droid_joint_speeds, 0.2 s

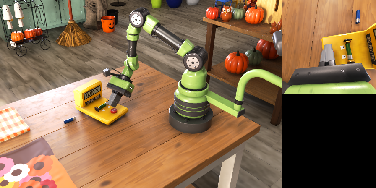R joints 63 56 120 86 51 -8, 240 -208 75, 68 16 -72, 24 -97 1, 0. Camera 790 691 737, -53 -68 -51, -79 61 -1

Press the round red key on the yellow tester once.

[-0.01, 0.00, 0.00, -0.01, -0.01, 0.05, 1.00]
